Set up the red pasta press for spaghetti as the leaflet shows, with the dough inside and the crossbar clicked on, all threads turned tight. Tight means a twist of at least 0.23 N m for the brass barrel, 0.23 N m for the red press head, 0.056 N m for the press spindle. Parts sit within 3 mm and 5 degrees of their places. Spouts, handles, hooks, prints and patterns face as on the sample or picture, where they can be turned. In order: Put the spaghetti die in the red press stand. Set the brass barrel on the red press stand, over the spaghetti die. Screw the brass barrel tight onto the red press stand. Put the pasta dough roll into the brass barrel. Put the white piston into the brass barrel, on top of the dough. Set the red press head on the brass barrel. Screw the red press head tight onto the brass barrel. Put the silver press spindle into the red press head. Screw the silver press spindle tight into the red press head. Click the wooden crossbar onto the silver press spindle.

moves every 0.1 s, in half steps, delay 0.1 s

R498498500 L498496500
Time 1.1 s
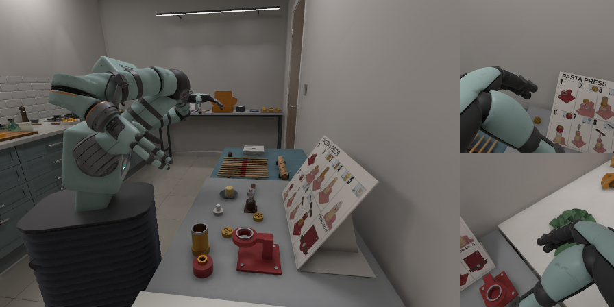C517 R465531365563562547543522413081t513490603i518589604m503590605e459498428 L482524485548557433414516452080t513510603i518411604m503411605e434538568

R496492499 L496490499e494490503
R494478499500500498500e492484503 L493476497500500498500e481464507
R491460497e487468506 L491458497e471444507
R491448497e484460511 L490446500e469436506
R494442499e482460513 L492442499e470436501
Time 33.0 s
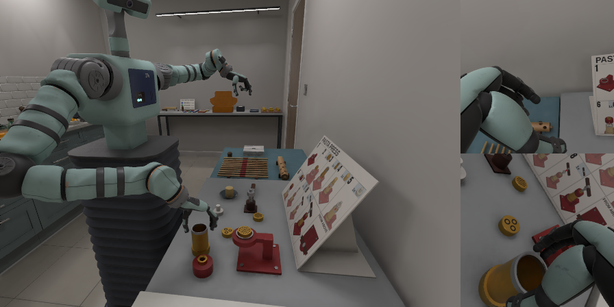C517 R478601390500600500597500524061t513503604i518576605m504576605e391539353 L518510508518587454408500462034t513493605i513429605m505464562e465483590

R498514501
hold
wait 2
Rt500505500i500494500m500495500
hold
Rt500505500i500494500m500495500
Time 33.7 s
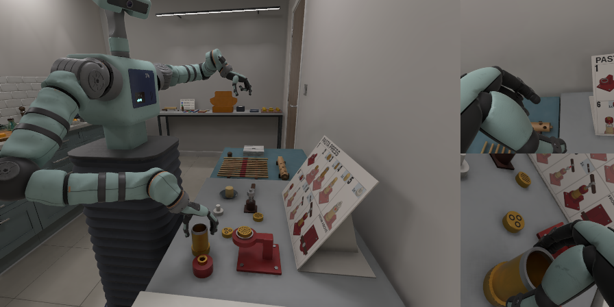C517 R478603390500600500597500524057t513505604i518573605m504574605e390541355 L518510508519587454408500462034t513493605i513429605m505464562e465483590

Rt500505500i500495500m500495500
Rt500505500i500495500m500495500
Ri500495500m500495500
Rt500499500i500495500m500495500
Rt500499500i500500501m500499500
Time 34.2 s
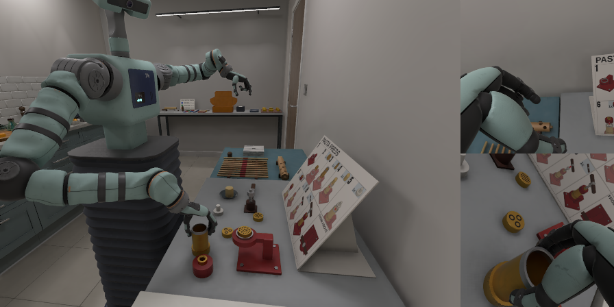C517 R478603390500600500597500524045t513510604i518567605m504567605e390541355 L518510508518587454408500462034t513493605i513429605m505464562e465483590

Rt500507500i500497500m500499500
Rt501515498i500494499m500498499
Rt501519497i500490498m500496499
hold
R498490501t501517498i499488498m500493499
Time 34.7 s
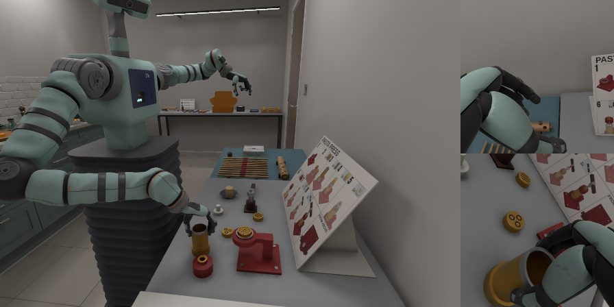C517 R478603390500600500597500524042t513512604i518566605m504567605e390541355 L518510508519587454408500462034t513493605i513429605m505464562e465483590

R498478501
R500460500500494500500
R502440499500486500500t501517497
R509420499500480500500
R521406496500476500500
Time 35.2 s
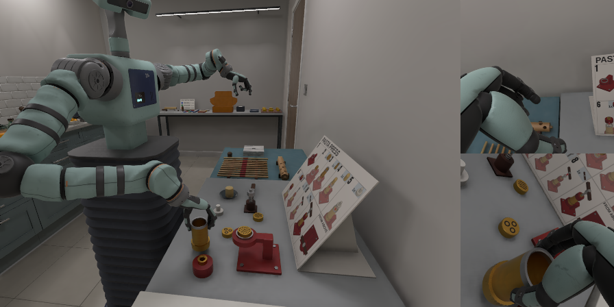C517 R478594390500600500595500530042t513512605i517565605m503566606e393532348 L518510508519587454408500462034t513493605i513429605m505464562e465483590

R535406492500474500500
R550412490502472499500
R567430486502472499500
R583452481500472500500e575488502
R587476480500474500500
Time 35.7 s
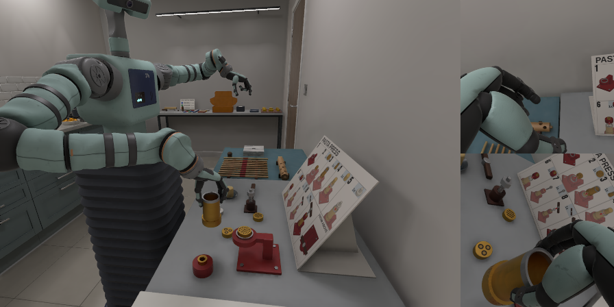C517 R492573387500600500585500553042t513512605i517566605m503566606e411519342 L518510508519587454408500462034t513493605i513429605m505464562e465483590

R582500484500476500500
R565514487499480498500
R544518491501486497500
R521514496499490498500
R504506500
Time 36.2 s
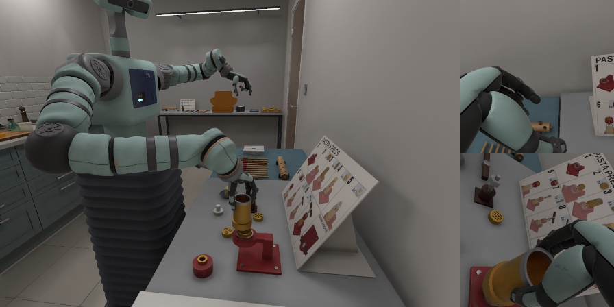C517 R510576383499600501573500569042t513512605i517566605m503566606e425524348 L518510508518587454408500462034t513493605i513429605m505464562e465483590

R498496501
R498494501
hold
R498496501
R497496502498500497500
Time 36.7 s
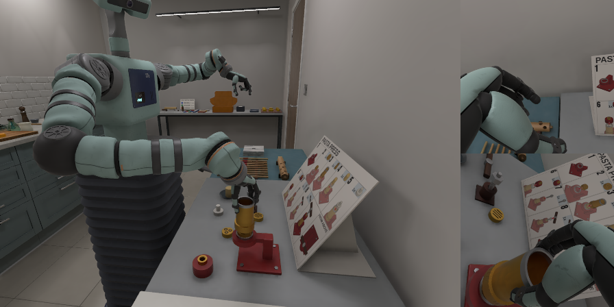C517 R511577383500600500572500569042t513512605i517566605m503566606e425525348 L518510508519587454408500462034t513493605i513429605m505464562e465483590

R497500502497500495500
R497504502495500496500t500517497i500488498
R495508503496500498500
R497512502
R498514501
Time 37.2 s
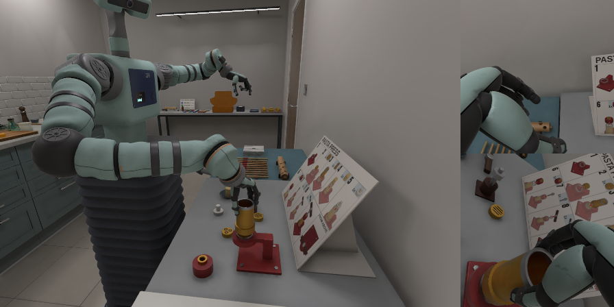C517 R511579383502600497572500569042t513512605i518565605m503566606e424526349 L518510508519587454408500462034t513493605i513429605m505464562e465483590

R498510501
R498502501499504498500
R498496501499512498500
R498498501500528500500
R500498500500548500500
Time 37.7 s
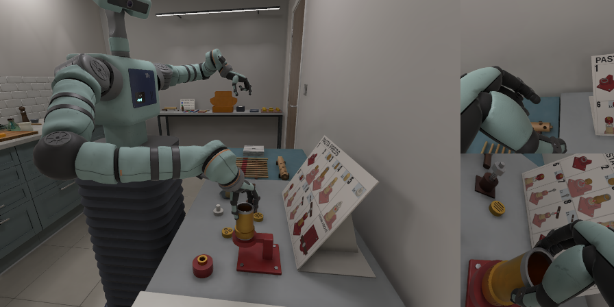C517 R511582383502600497577500564042t512511605i518565605m503566606e423527349 L518510508519587454408500462034t513493605i513429605m505464562e465483590

R500498500500566500500e484518505
R499498503500582500500
R501498502500594500500
R501498502499596498500
R500498500499596498500
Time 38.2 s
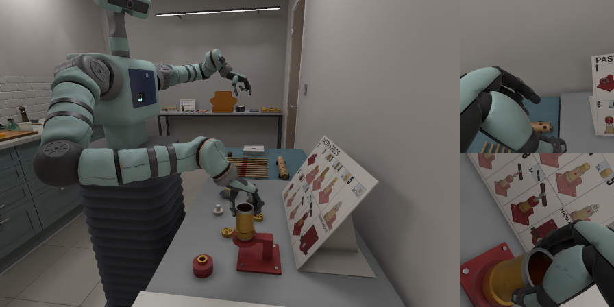C517 R511582383499600496600501498042t511511604i518565605m503566606e421537355 L518510508519587454408500462034t513493605i513429605m505464562e465483590

R502498499498596501500
R502498499498598501500
R500498500498596501500t503518497i499489498m500493498
R500498500498596501500
R500496500498596501500
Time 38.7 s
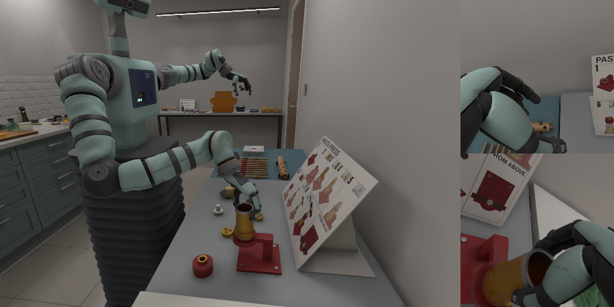C517 R512582383497600498560501420042t512511604i518565605m503566605e431553379 L518510508519587454408500462034t513493605i513429605m505464562e465483590

R499496498498596501500
R499496498498596501500
R498496501498586501500
R498496504498570501500
R498496504498546501500
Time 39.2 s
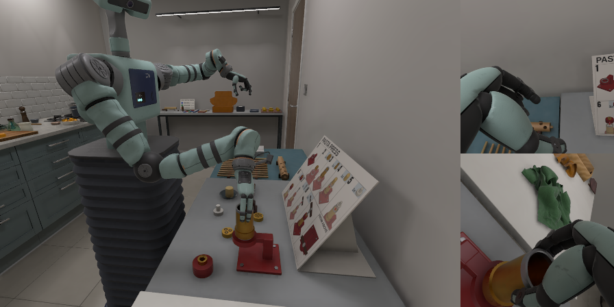C517 R512582382497600501478500403041t512511604i518565605m503566605e446553409 L518510508519587454408500462034t513493605i513429605m505464562e465483590

R498496504501520502500
hold
hold
R499496503500498500500
hold
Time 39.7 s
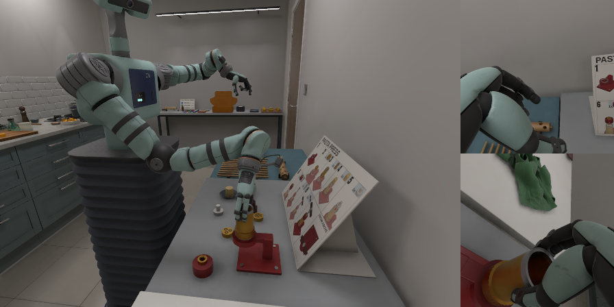C517 R512582382496600501463500407042t513512604i518565605m503566605e448552411 L518510508519587454408500462034t513493605i513429605m505464562e465483590

hold
R499498503t501509499i499494499m500496499
R499498503500494500500t500499500i500499500m500499500e500500507
R499498503500492500500i500501500m500501500
R498498504501488502500t500498500i500501500m500502500
R498498504502476499500t500498500i500502500m500502500
